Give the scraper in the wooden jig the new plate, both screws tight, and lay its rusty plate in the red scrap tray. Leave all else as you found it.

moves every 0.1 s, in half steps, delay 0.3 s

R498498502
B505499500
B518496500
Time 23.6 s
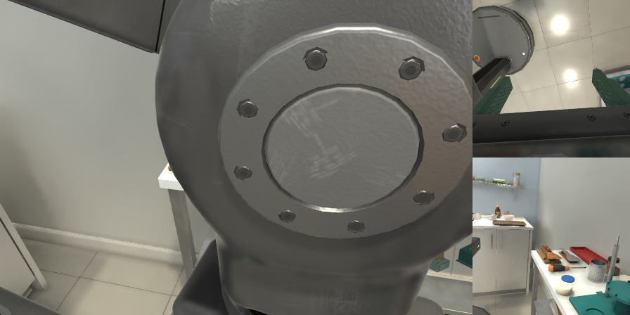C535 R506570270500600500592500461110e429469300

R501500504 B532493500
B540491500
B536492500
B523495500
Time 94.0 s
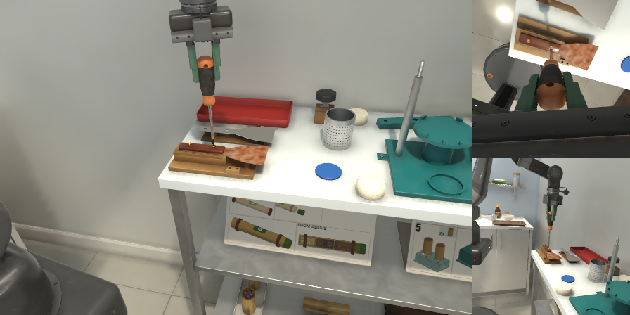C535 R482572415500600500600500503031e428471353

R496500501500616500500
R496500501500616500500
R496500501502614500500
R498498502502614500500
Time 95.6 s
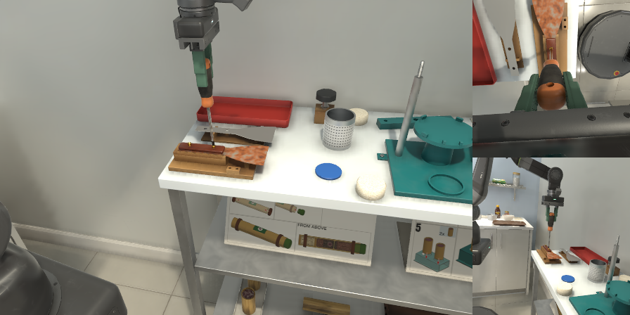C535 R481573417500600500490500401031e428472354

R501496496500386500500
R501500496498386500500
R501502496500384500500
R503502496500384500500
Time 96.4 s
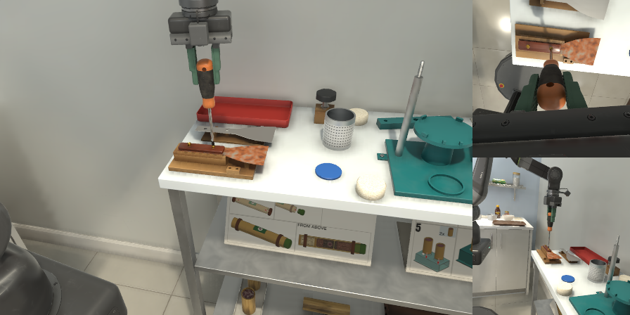C535 R482573416499600500600500506031e429472354

R502502500498386500500
R502502502498386498500
R500502502500384498500
R500502500500384498500
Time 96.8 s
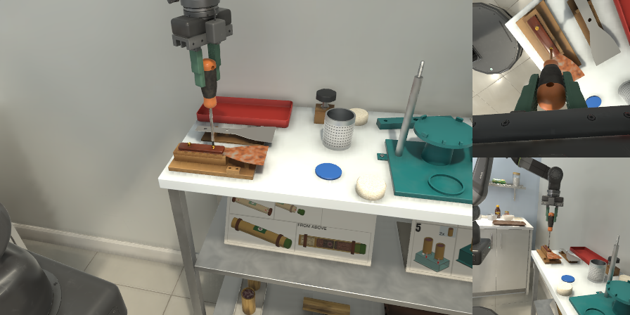C535 R483573416499600500560500580031e429472354

R500502502500386500500
R500502502500386500500
R498502502500392498500
R498502500500432498500
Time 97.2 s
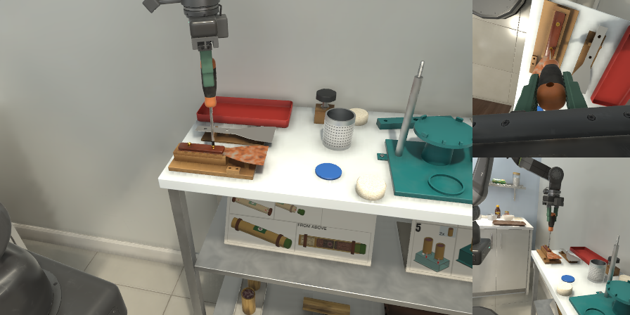C535 R483573417500600500478500597031e429472354

hold
hold
hold
hold
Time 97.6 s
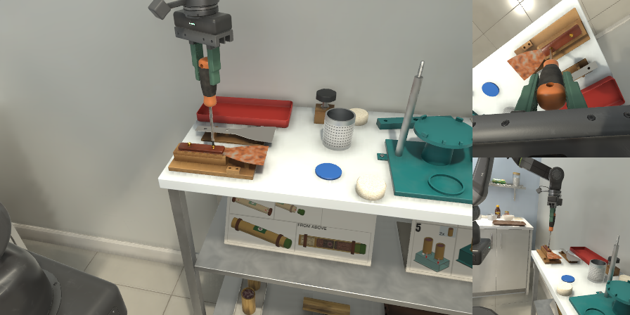C535 R483573417500600500425500566031e429472355

R500492498500512498500
R500484498500528498500
R501486496500550500500
R499494496500570500500
R499498496500592500500
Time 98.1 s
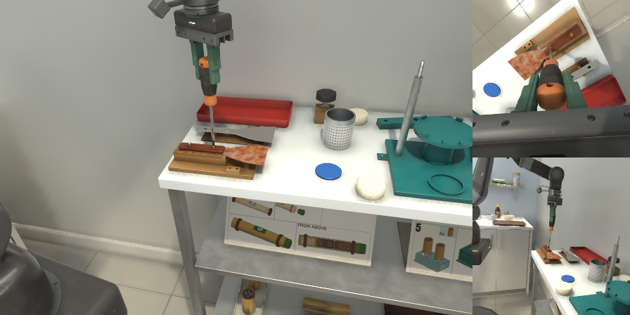C535 R483572417500600500429500570031e429472355

R499498496500608500500
R499498494500614500500
R499500494500614500500
R497500495500616500500
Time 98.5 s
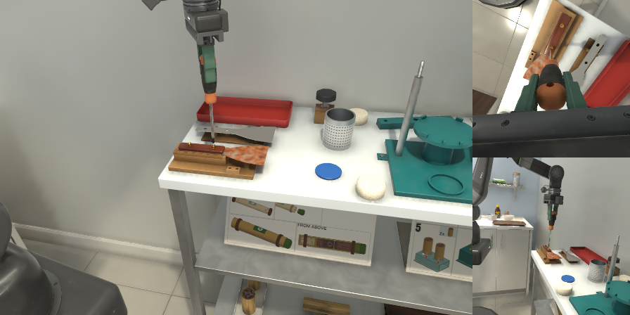C535 R483571417500600500480500598031e429472354

R497498495500616500500
R495498495500616500500
R494500497500616500500
R496500497500616500500
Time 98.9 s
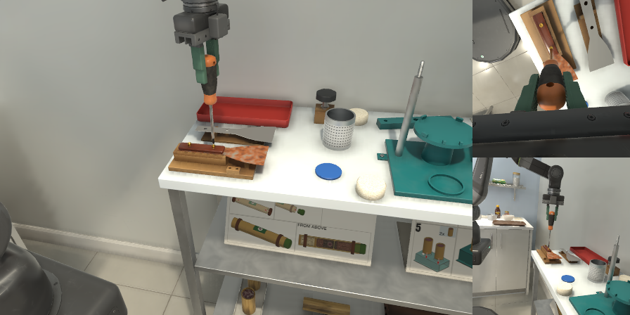C535 R483572416500600500562500579031e429472353

R496498497500616500500
R494498499500616500500
R494498501500616500500
R496498501500616500500
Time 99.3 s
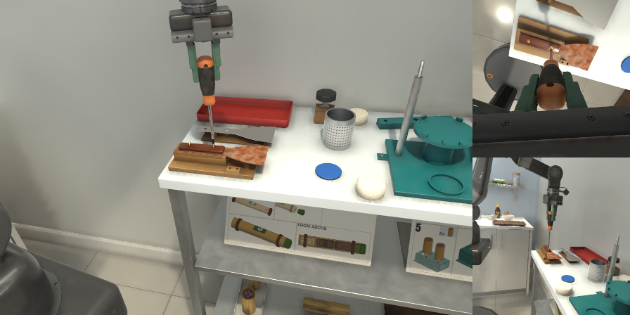C535 R482572415500600500600500503031e428471353

R498498502500616500500
R498500502500614500500
R498500502500614500500
R498500502500616500500
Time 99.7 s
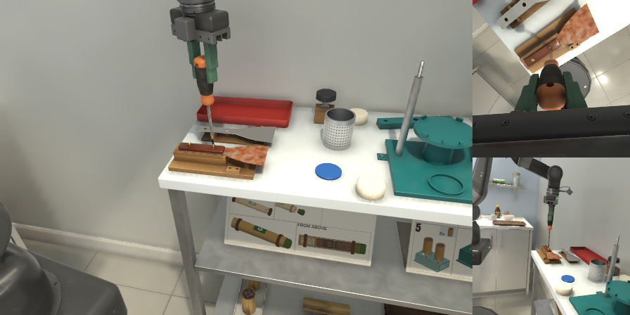C535 R482572416500600500567500425031e428471353

R498498502502616500500
R498498502502616500500
R500500500500608500500
R500506500500568500500
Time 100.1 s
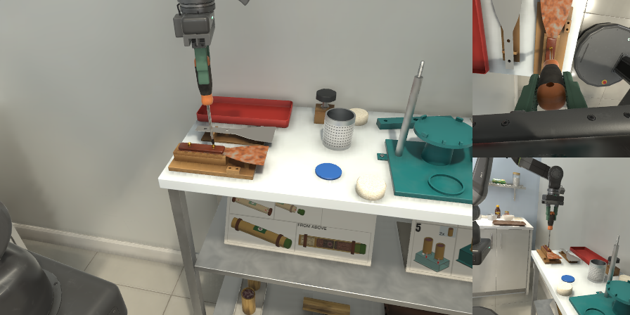C535 R481572417500600500486500401031e428472354

R500510500500516500500
R499506496500456500500
R497502495500410500500
R497502495500388500500
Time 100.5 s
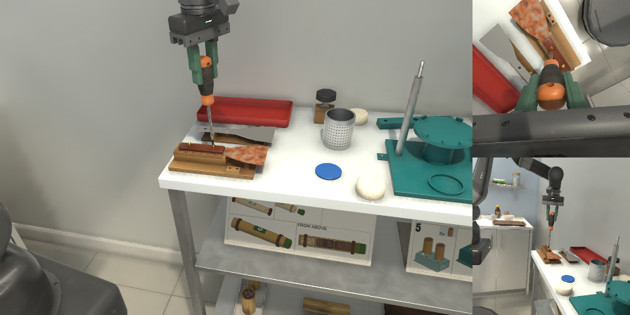C535 R482573417500600500431500428031e428472354

R497500495500384500500
R499498494500382500500
R499496494500382500500
R499496494500384500500
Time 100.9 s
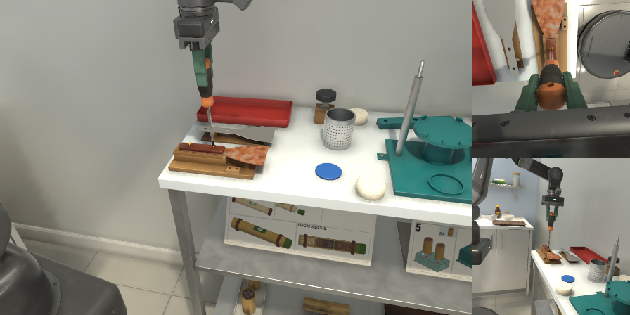C535 R481573417500600500490500401031e428472354

R501496496500386500500
R501500496500386500500
R503502496500386500500
R503502496500386500500
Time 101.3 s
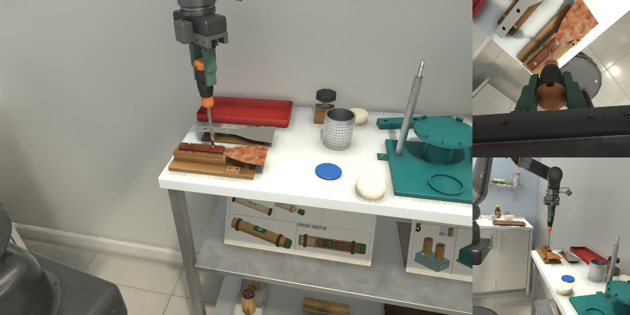C535 R482573416500600500570500428031e428472353

R502502498500386498500
R502500498500386498500
R502500500500384500500
R502500500500384500500
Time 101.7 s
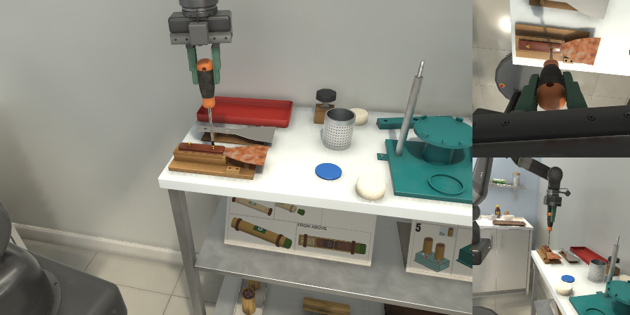C535 R482573416499600500600501506031e429472354

R502500500500386498500
R500500500500386498500
R500500502500384500500
R500500502500384500500
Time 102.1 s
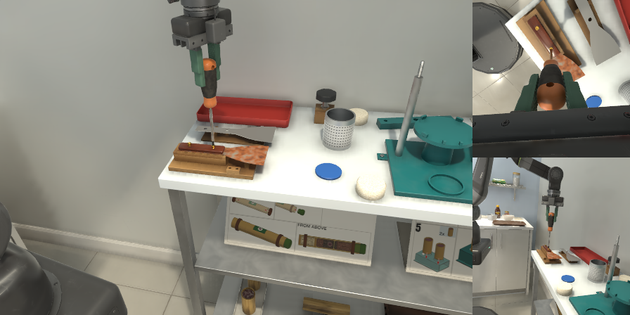C535 R483573416500600500560500580031e429472354

R500500502500386500500
R498500502500386500500
R498500502500392500500
R498500500500432500500
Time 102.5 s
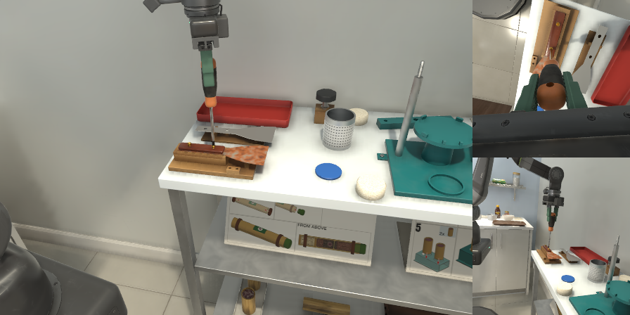C535 R483573417500600500478500598031e429472355

hold
hold
R498500498500500498500
hold
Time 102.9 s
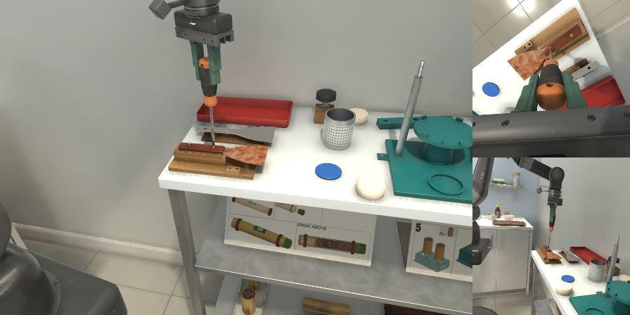C535 R483573417499600500425500566031e429472355

hold
R500492498500512500500
R500482498500524500500
R500470498500526500500
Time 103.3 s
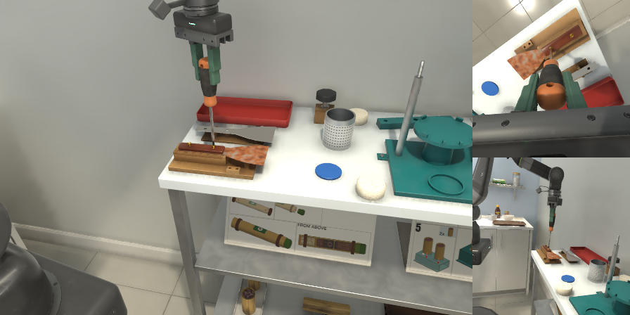C535 R483573417500600500425500566031e429472355

R504464499500530500500
R518470503500546502500
R531478508497564506500
R546492515496580509500
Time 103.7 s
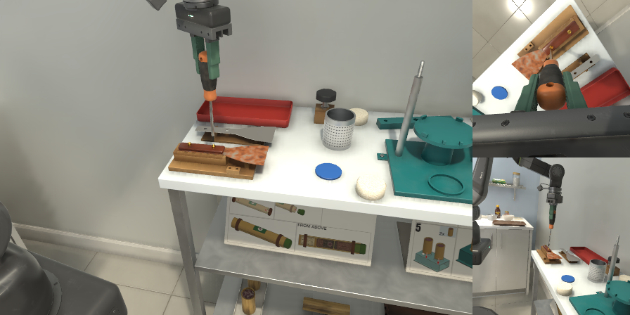C535 R483569417500600500437500577031e428472354

R558504519498590512500
R561510519500594512500
R561508519502596513500
R561506521504596511500
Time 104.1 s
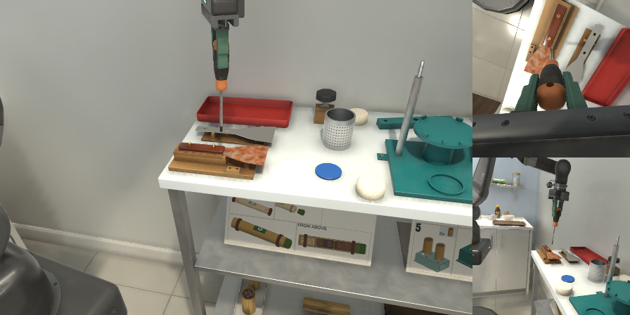C535 R491566420494600499484500599031e433474357

R563506522506594509500
R565508524508594510500
R565508524511596508500
R567508523511596506500
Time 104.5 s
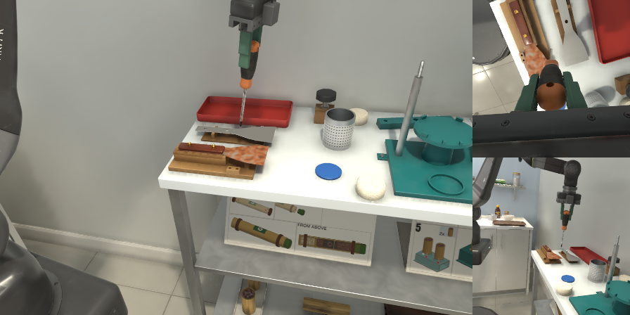C535 R505568425487599508553500585031e444480363

R565508522511592504500
R557512521512582502500
R548520515510568500500
R533532508506546499500
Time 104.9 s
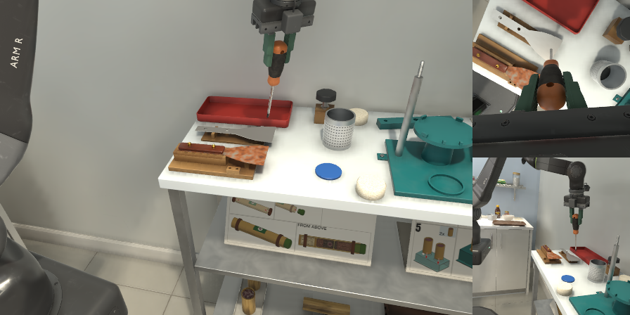C535 R520570430493597523596500529031e452484364

R517544505502528498500
R506554501502514498500
R498556498
R497544485498500500500
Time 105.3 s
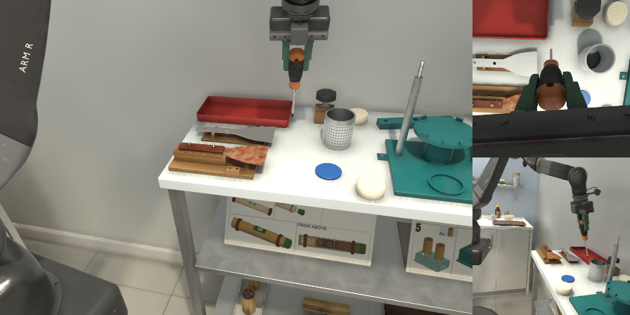C535 R530576433504595530599501485031e455486366

R493534472494500501500
R489532451490500500500
R484538434487500502500
R483552426479500504500
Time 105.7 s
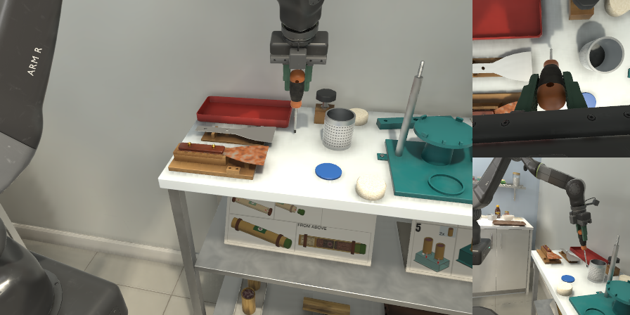C535 R530587432505595529598500481031e458489368

R483562426474500507500
R483572436472498507500
R486572443475498505500
R487576451477500506500
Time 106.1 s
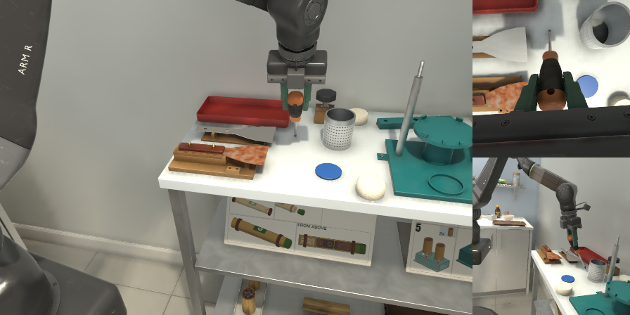C535 R528594419506597525598499481031e458487364

R488574457479500504500
R490570464479500502500
R491568472481500503500
R493554480483500503500
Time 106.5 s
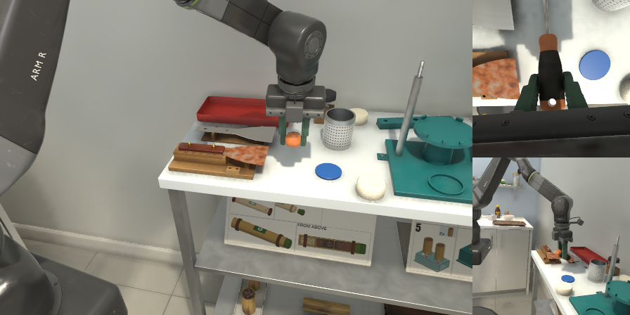C535 R526609408502599512598500482031e462490366

R494536489487500502500
R496518491491500502500
R497510493493500503510
hold
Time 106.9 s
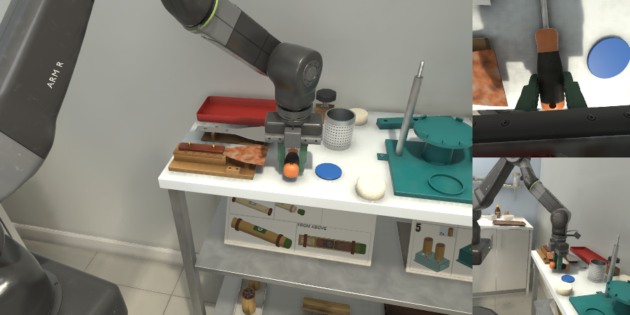C535 R525622403501600503598500481031e467497372

R497502495494500501500
hold
hold
hold
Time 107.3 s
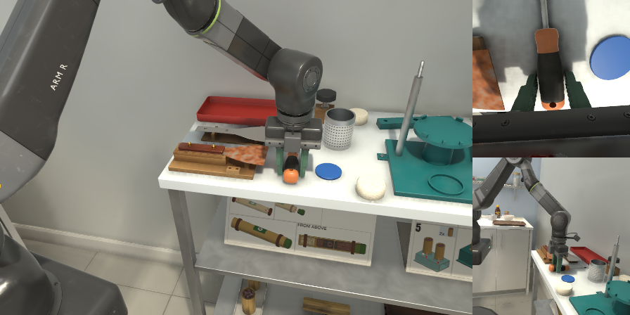C535 R525624402500600502598500482041e468498372

hold
hold
R496496499
hold
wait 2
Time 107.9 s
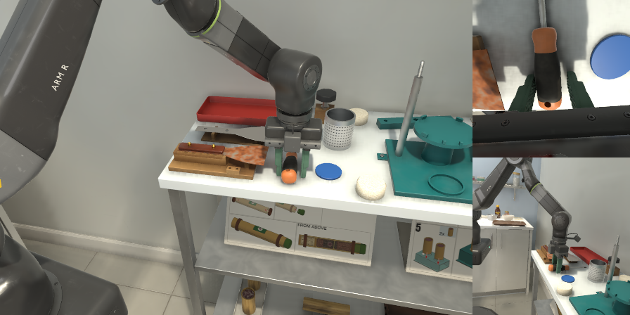C535 R525624402500600500598500482041e468498373

R498478500
R498454502
R494428501500504500500
R485416503500512500497
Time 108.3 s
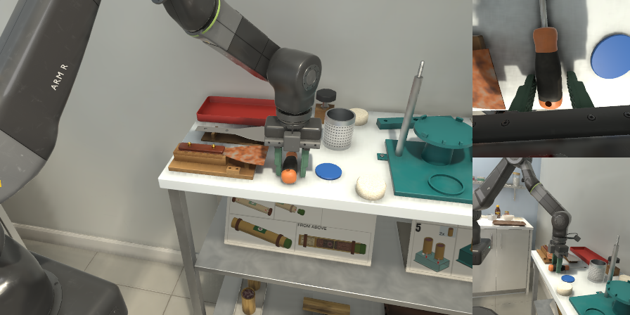C535 R525623402500600500598500482041e467498373

R468426508500528500500
R448448515500546500500
R431474522500560500500
R422492524500570500500
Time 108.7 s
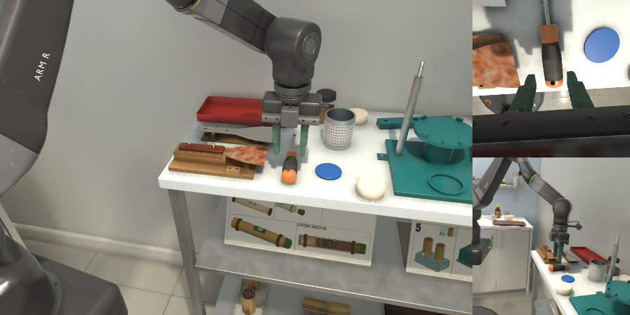C535 R523608403500600500597500475041e462491368

R418500524500574500500
R418498524500576500500
R418498524502576500500
R420498524502574500500
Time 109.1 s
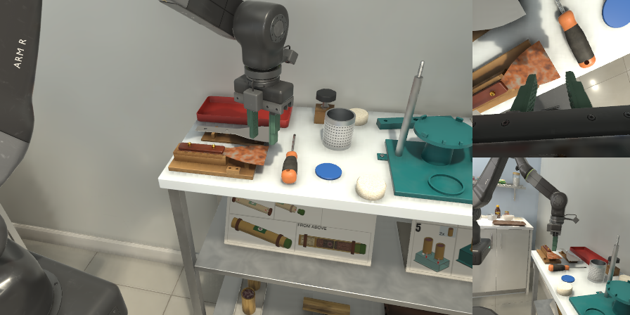C535 R508604408500600500575500434038e452485367

R420498524500574502500
R420498524500574502500
R429500521500566500500
R440500517502556500500
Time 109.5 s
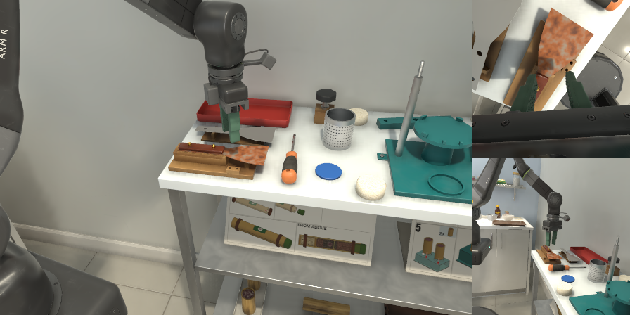C535 R491603413501600500528500404038e442481368

R459506511502538500500
R477514504500522500500
R490512500
hold
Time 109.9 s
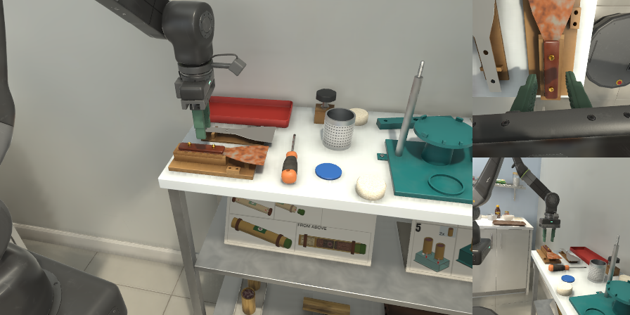C535 R476604418500600500482500402038e434479368

hold
hold
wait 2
R500500498
hold
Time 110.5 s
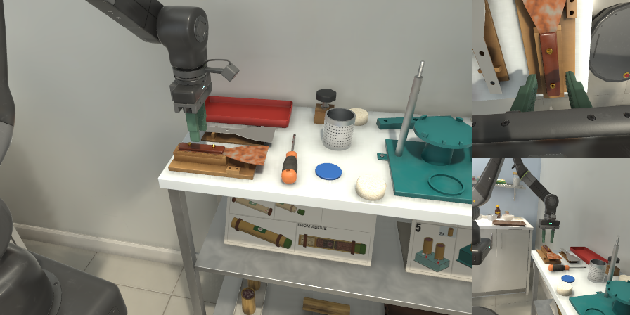C535 R475606418500600500476500403038e433480370

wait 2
R500518498
R500536498
R500540498
R498530498
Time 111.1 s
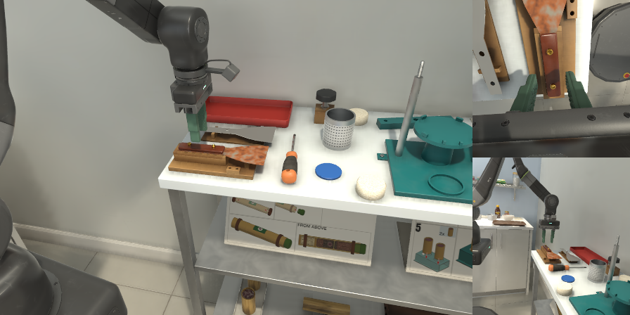C535 R475606418500600500476500403038e433480370

R498516498
R498508498500500500462
hold
hold
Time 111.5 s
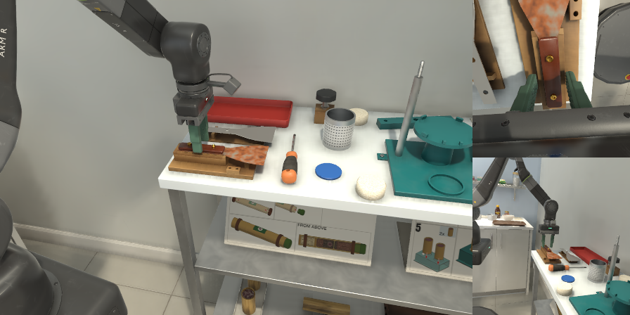C535 R475614418500600500476500403038e436483375

hold
hold
hold
hold
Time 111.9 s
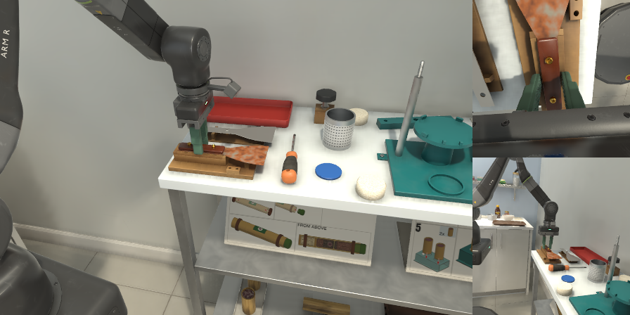C535 R475615418500600499476500403023e436484375

hold
R498484500
R500470502
R503464515
R510466536
R516478570
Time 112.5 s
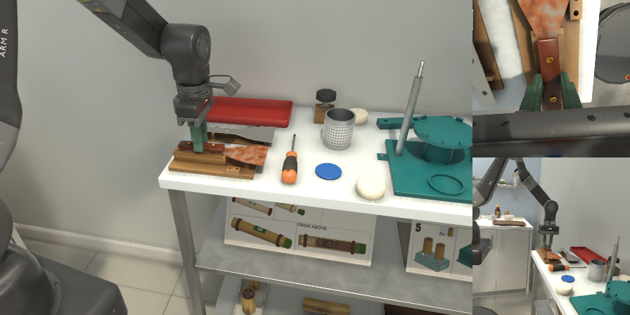C535 R475613418500600500476500403023e436483375

R521494595
R522504600
R521508587502500500500
R514518555
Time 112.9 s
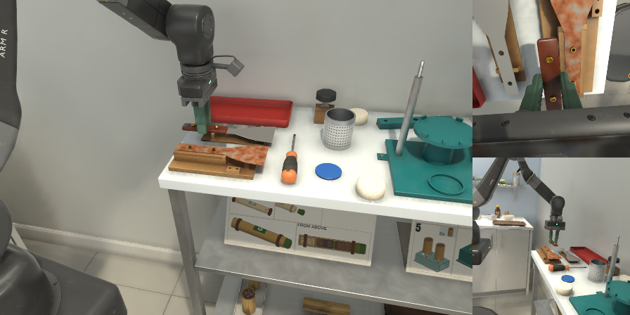C535 R478607430500600499476499403023e435484376

R505528525
R501520506
hold
hold
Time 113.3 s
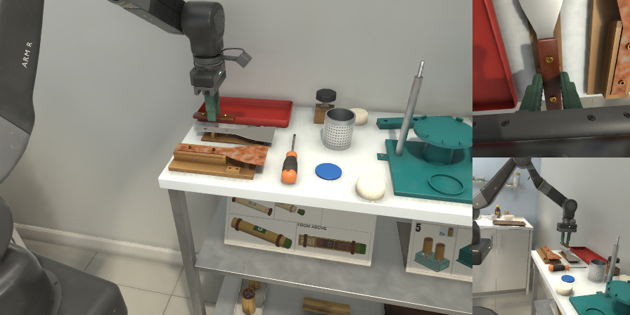C535 R482610446500600499476499403023e438493387

hold
hold
R500514498
R500528498
R498528498
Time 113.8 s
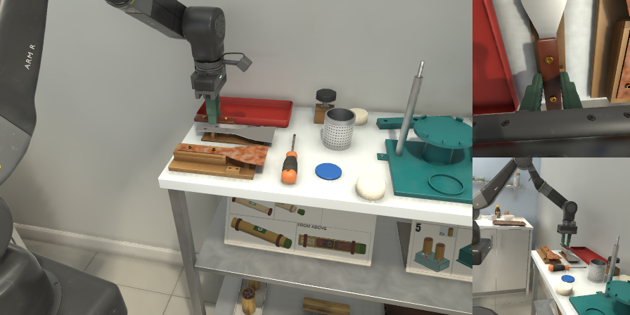C535 R482612446500600500476500403023e439495389

R498518498
R498508498
R498504498500500500514
hold
